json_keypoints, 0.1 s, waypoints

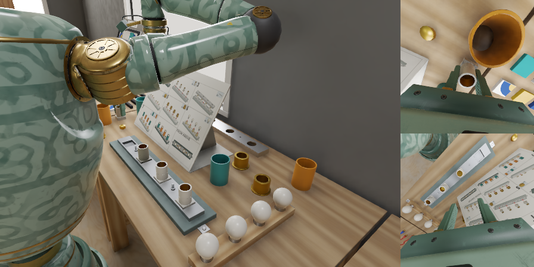R 318 -257 1090, 1 0 -100, 94 33 1, 48. L 608 18 833, 1 -1 -100, 50 87 0, 33. Base. Camera -380 -478 1298, 87 12 -48, 14 -99 2
{"right": {"points": [317.4, -256.7, 1210.3, 286.0, -267.8, 1090.1, 350.4, -245.3, 1090.5]}, "left": {"points": [607.3, 18.6, 952.5, 621.4, 40.9, 832.5, 595.1, -5.1, 832.5]}, "base": [0.0, 0.0, 0.000]}

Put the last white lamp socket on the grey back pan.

{"right": {"points": [317.7, -255.9, 1209.7, 286.5, -267.2, 1089.5, 350.7, -244.2, 1090.0]}, "left": {"points": [607.2, 17.2, 962.1, 612.5, 25.8, 842.1, 602.6, 8.4, 842.1]}, "base": [-0.6, -0.2, 0.000]}
